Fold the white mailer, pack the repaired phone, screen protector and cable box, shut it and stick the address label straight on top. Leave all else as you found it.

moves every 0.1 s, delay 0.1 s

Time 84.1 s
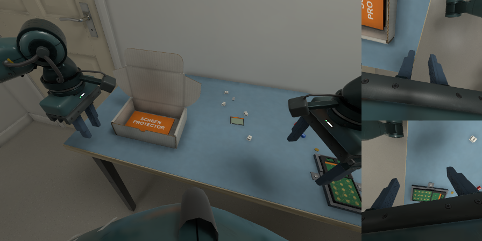C546 R567581297500600500489500599095e630535257 L443581320500600500475500403029e380543284 E504546

hold
hold
hold
hold
hold
R524503500500514500500
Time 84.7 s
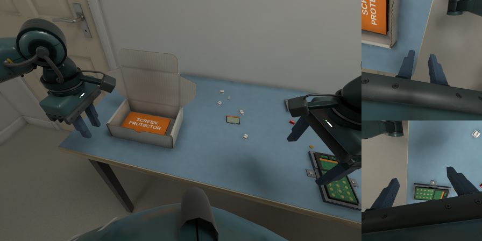C546 R567581297500600500489500599095e630535257 L444581320500600500475500403029e380543284 E504546

R549506500500528500500
R559507499500533501500
R558506499500533500497
R557506500500533500497
R557507500500533500497
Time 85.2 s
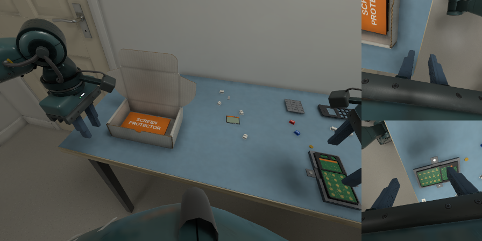C546 R597584297499600500547500588092e635537232 L444581320500600500475500403029e380543283 E504546

R557507499500532500500
R557506499500532499497
R556506500500532499500
R557506500500533500497
R557507499500533500500
